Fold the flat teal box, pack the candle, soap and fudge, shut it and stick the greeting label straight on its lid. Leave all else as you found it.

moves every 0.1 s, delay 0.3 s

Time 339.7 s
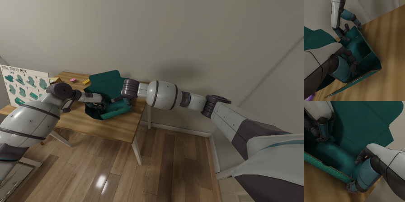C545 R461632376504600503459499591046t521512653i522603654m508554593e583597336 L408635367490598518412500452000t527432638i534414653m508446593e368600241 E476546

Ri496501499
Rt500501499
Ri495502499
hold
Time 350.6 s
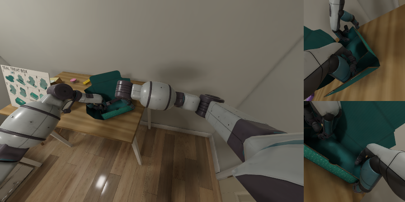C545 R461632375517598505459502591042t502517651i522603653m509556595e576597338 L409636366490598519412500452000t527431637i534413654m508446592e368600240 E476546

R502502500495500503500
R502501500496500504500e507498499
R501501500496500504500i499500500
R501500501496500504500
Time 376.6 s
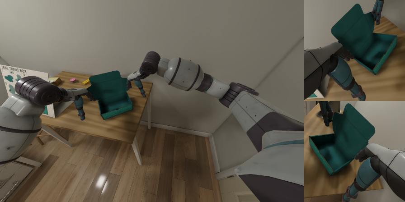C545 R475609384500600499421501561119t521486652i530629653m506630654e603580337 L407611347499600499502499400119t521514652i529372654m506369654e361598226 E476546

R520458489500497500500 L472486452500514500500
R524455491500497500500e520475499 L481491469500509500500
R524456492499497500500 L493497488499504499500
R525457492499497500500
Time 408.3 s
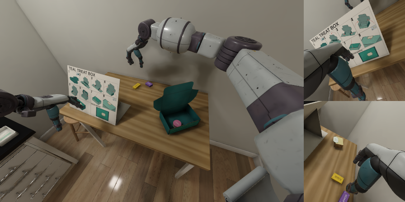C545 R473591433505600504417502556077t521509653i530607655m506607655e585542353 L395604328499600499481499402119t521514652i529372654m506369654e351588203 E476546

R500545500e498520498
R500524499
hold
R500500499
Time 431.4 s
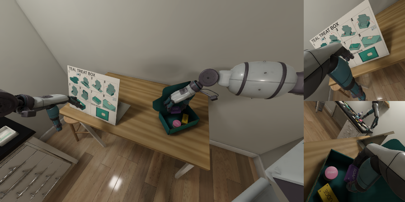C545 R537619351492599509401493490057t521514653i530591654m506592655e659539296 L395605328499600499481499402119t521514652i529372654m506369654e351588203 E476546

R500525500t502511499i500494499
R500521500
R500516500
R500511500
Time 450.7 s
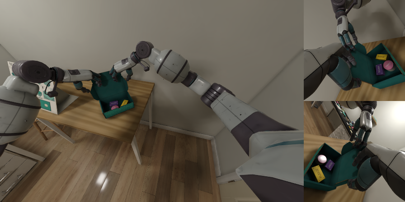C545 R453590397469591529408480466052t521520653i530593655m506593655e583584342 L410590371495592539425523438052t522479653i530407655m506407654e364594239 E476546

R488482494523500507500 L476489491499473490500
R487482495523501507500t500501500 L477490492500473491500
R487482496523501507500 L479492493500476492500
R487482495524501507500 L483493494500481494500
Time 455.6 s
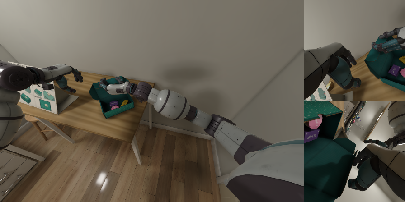C545 R438586387452502588412499452050t521523653i530593655m506593655e590615319 L395585367494594534483533407050t521478654i530407655m506407654e363599231 E476546

R512488512474509503500 L511520511
R512491513474509504500 L506521506
R512494514474510504500 L502520502
R512493514474510504500 L500516501
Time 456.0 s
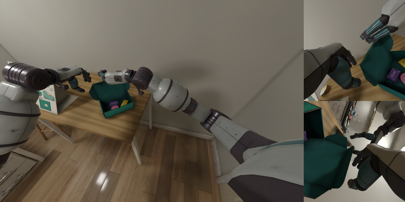C545 R442577391459527587409486462050t521523653i530593655m506593655e584613323 L402591374494594535482533407050t521477654i530407655m506407654e368602236 E476546

R512494514474510504500 L500509500
R513495515474509504500 L500504500
R513497516474509504500
R512499516474509504500
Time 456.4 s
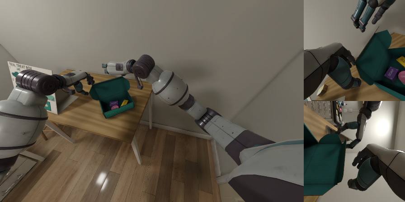C545 R448576396468559575406468485050t521523653i530593655m506593655e577613326 L402598375494594535482533407050t521477654i530407655m506407654e369605234 E476546

R510506516474509503500
R509512516474509503500
R508518517473509502500
R507523516474508502500e485501501
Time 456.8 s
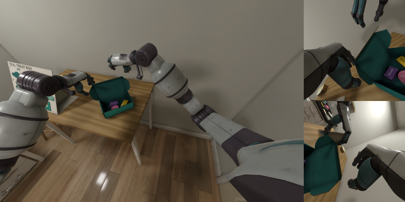C545 R453577401472578556408462507050t521523653i530593655m506593655e571611329 L402598375494594535482534407050t521477654i530407655m506407654e369605234 E476546

R506528514480507502500
R504532509486505502500
R502530504
R501523501498501500500
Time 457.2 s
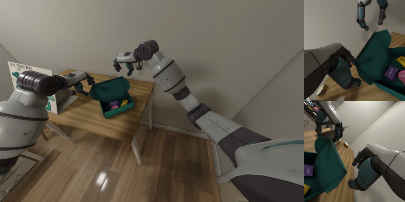C545 R456586406473592529411465530050t521523653i530593655m506593655e566611329 L402598375494594535482534407050t521477654i530407655m506407654e369605234 E476546

R500513500
hold
hold
hold
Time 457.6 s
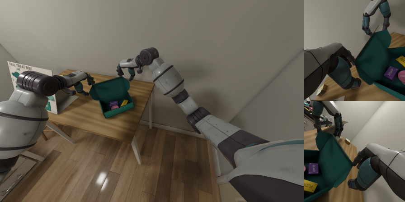C545 R456596407473593523412466534050t521523653i530593655m506593655e567614326 L402598375494594535482534407050t521477654i530407655m506407654e369605234 E476546

R495500497501496499500 L505500502500503501500
R491500494501493497500 L511500504499506503500
R486500490502490496500 L517500506498509504500
R486501488503490497500 L519502506499509505500
R489502484505494501500 L520503501503505504500
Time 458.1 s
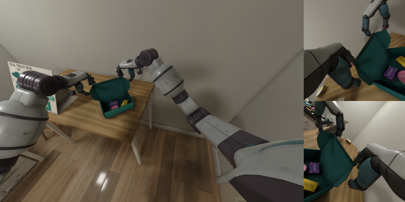C545 R455596406474594523410467529050t521523653i530593655m506593655e566613327 L404598375494593535478533408050t521478654i530407655m506407654e369605235 E476546

R496504481506499505500 L520504494507501502500
R501506478506501508500 L518506488510499501500
R504507479507501510500 L516507486512500500500
R507511480507498512500 L514511484514503500500t501499499
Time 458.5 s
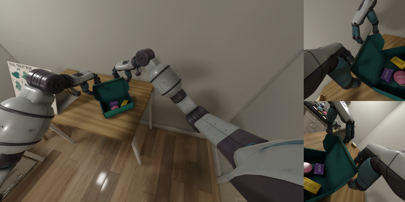C545 R450597400472592527408466520050t521522653i530593655m506593655e566615325 L412599376492592538470534411051t521478654i530407655m506407654e371606236 E476546

R509515480507495513500 L513514482515505500500
R511517481507491514500t502501501 L511517480515508499500
R512518482506489514500 L510518480515511498500t502499500
R512516488504486511500 L506517483511515499500
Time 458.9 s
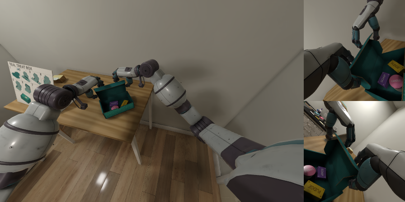C545 R452601391455582535415449512051t520522653i530593655m506593655e575625314 L418603369493582557466551421051t520478653i530407655m506407654e373614223 E476546

R510514492503484506500t502502500 L503514487506517500500
R507508498501482499500 L498508492500518501500t501498500i500501500
R505506500500482494500 L496507495495518502500
R505502502500481492500t501501499 L493504497492518504500e471452511
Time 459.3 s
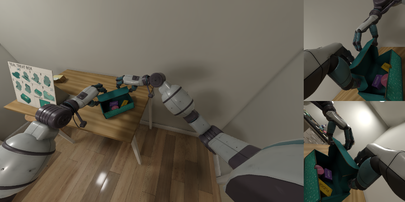C545 R456607386439574530421439492050t522522654i530593655m506593655e585629307 L421608364506574567452561437051t522478653i530406655m506407654e366611209 E476546

R505503501499481492500 L494504497492518504500e487475514
R504502501500482491500 L496504497491519505500t500498501i500503500e497489518
R503503500501483489500t499499500 L498503497491518506500t499500500e499491521
R502503499503484487500 L500503497490516509500t499501500
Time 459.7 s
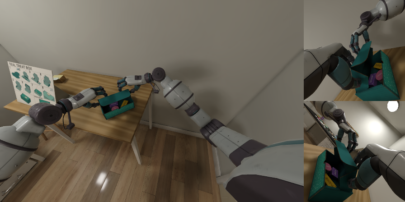C545 R458608386441579516420446474049t523524653i530593655m506593655e584621316 L420610362516579559437554444050t522477653i530405655m506407654e355593212 E476546

R502505497504486485500 L501505497489513511500
R501505496505488484500 L502505497489512513500
R501506496506488483500i499499500 L503506497489512513500i500499500
R501510494506490483500 L504510497489510514500
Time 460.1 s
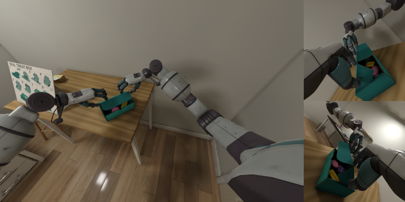C545 R460610385453588508420461455050t522523653i530594655m506593655e580612326 L420612360518588544420539454049t522477653i530408655m506407654e354589221 E476546

R501513493506492483500 L506514497489508515500
R500516493506494485500 L506516496490506514500
R500511495505495488500i501499500 L505512497492504511500
R498501499502498494500 L501501500495501505500
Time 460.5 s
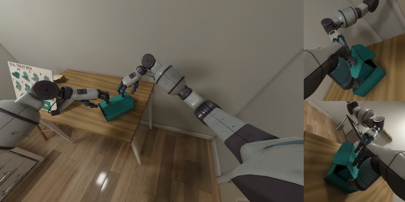C545 R461615382473596510421484442050t522523653i529593655m506593655e576604333 L421616358506596529409517463050t521477653i529407655m506407654e355584232 E476546

R497487505499501500500 L497487505499499499500
R495476511497504505500 L493476510502496495500
R493470515496506507500 L490471514504495493500i501500499e497493500
R491470520495507507500 L487470518504493493500
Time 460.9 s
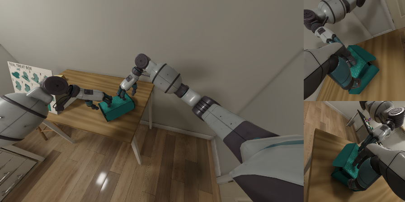C545 R461614383481597512421493439050t522523653i530593655m506593655e574601336 L421616358499597522407507464050t521477653i529407655m506407654e356581237 E476546

R490473524496509506500 L485472520504491493500i501500500
R491479522497509505500 L486478519503491494500i500500501
R492483518498507504500 L489484515502493496500
R495490510499504503500 L494489509502496498500
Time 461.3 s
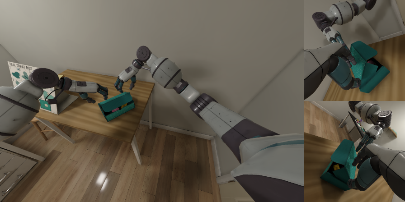C545 R457604390474596509417483447050t522523653i530593655m506593655e570598338 L417605364505596527412517457050t521477653i530407654m506407654e355579238 E476546

hold
hold
R501500500 L500500500
hold
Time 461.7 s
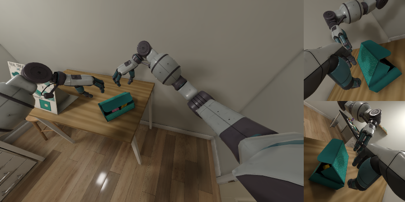C545 R455599394471595509414478453050t522523653i530593655m506593655e567597339 L414601369507595529415521451050t521477653i530407655m506407654e355578238 E476546

R500499498500503500500 L498504505498498501500
R499498493499508500500 L494511513494494503500
R499496487498513501500 L492521522491490505500
R498496482496518501500 L492530530488488508500
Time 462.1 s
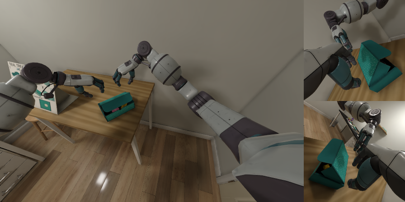C545 R455599394471595509414478454050t522523653i530593655m506593655e568597339 L414601369506596529416521450050t521477653i530407655m506407654e355578239 E476546

R498494480496522502500 L497536531488489508500e517494536
R498494479496523502500 L505536528491492507500e518498533
R498494478496523502500 L512537523495496506500e518504527
R497494477496523502500 L516537520497498505500
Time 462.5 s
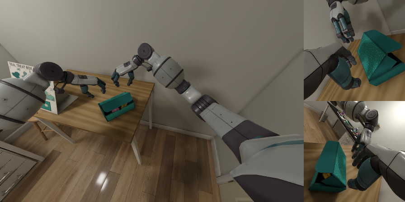C545 R454597387473595512405475480050t522523653i530593655m506593655e574601335 L410614380494599512424503436050t521477653i530407655m506407654e361576251 E476546

R497496478496523502500 L516532515498499504500
R497499478496523502500 L515521506
R497504478496523502500 L512511497500500502500
R497509477496522502500 L509504492
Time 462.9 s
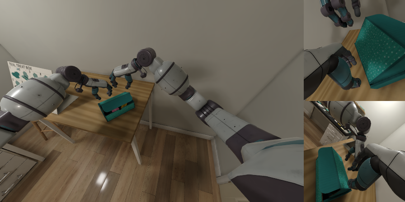C545 R453595379475596515404473509050t522523653i530593655m506593655e580607330 L416626387488599507425496434050t521477653i530407655m506407654e368578261 E476546

R496512477496522501500 L506501492
R497515478496523501500
R497515481497522501500e484525479
R498513484497518501500e485522481
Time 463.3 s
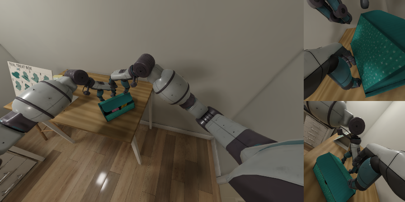C545 R452598371477596517412472539050t522523653i530593655m506593655e579614324 L419629385486599507426494434050t521477653i530407655m506407654e369580261 E476546

R498508488498513501500e488514487
R499504494
R499502498
hold
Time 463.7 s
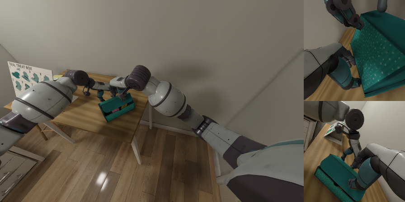C545 R451603364480596518426473562050t522523653i530593655m506593655e574623317 L420629385486599507425494434050t521477653i530407655m506407654e369580260 E476546

hold
R500506502
R501511503502499502500
R500513505506499506500
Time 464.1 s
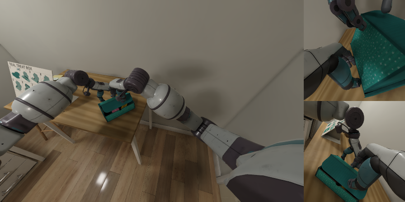C545 R451603363480596519427473563050t522523653i530593655m506593655e573623316 L420629385486599507425494434050t521477653i530407655m506407654e369580260 E476546

R499511506509499509500
R495510508
R492509510501500502500t499500500
R489508513496501496500
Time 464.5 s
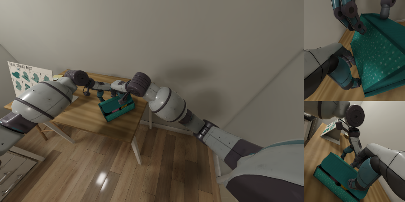C545 R450608366472593526429462559050t522522653i530593655m506593655e578627311 L420629385486599507425495434050t521477653i530407655m506407654e368580260 E476546

R488508513493501492500
R489507513490500490500t499502500
R491508510490500490500 Li500500499
R496509505494500493500t500503500
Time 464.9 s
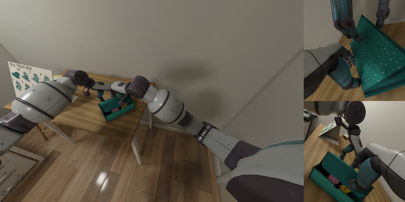C545 R447611370479596520427471562052t521521653i530593655m506593655e573626314 L419629385486599507426494433050t521477653i530407655m506407654e369580260 E476546

R501511499499500498500t500504500
R505512495503500503500t500504500 Li500499500
R506512493505500505500t500504500 L501500500500500500500
R506511493505500505500t500504500
